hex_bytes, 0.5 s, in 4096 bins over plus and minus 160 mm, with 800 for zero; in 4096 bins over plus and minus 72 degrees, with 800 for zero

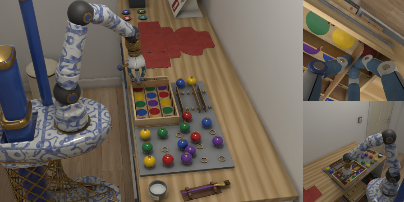R -65 1104 1521, 9 99 -5, -14 6 99, 0, tips 0 -9 146, 6 5 145, -6 4 146. Base. Camera 1191, 0 63 78, 100 0 0

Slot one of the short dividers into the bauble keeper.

80F80489F800800800FFF80080C7FB8008008007FB806810800800800
